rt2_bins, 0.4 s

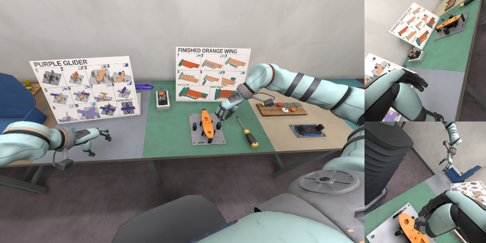R 396 -323 960, -3 0 -100, 12 99 0, 8, tips 14 28 104, 17 50 105, 4 49 105. L 431 168 932, 0 1 -100, -70 71 1, 58, tips 12 -4 104, 18 -75 106, 3 -75 106. Base. Head -19 46. Camera 124 -28 1379, 57 -23 -79, -33 -94 4

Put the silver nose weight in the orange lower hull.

0 135 151 110 128 124 133 255 128 128 128 128 128 128 128 128 128 128 128 128 128 128 128 70 128 128 128 128 128 128 128 128 128 128 128 128 128 128
